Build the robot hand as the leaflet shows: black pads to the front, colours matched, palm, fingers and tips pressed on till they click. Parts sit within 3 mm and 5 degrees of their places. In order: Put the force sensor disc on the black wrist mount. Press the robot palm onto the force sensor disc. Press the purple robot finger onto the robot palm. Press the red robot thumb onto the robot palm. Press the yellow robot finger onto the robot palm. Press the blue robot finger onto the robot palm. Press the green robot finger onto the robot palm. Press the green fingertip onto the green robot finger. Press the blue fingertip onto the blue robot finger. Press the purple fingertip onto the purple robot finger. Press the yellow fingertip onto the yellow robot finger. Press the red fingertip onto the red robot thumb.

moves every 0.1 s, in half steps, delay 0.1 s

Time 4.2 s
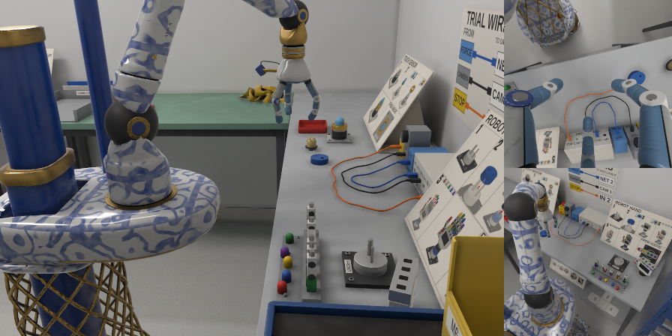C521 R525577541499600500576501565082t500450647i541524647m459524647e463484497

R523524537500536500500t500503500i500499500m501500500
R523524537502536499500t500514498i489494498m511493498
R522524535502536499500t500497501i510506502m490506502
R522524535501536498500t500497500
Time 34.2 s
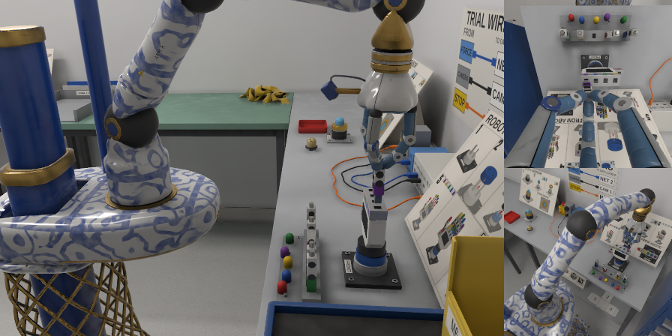C521 R552566424497600503561499579006t500489647i510507648m491506647e479495453

R502502499502500499500
R503506497504500501500
R503508495505500503500
R501506498
R499508498502500501500
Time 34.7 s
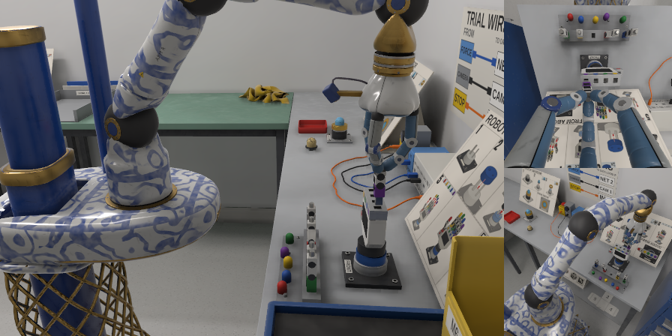C521 R552567423496600505561498579006t500489647i510507648m491506647e480496452

R500510500
R500510500
R500508500
hold
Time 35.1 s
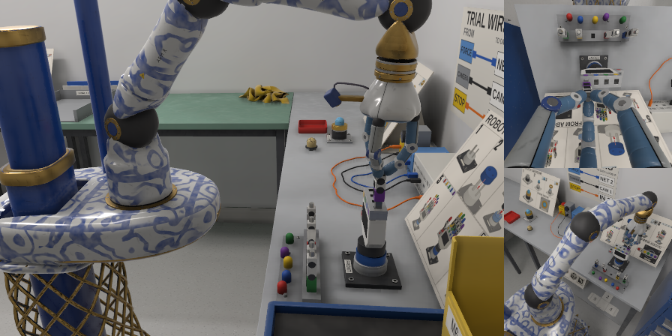C521 R552569423495600507561498579006t500489647i510507648m491506647e481497451

R500502500
hold
hold
R500508500
R500514500
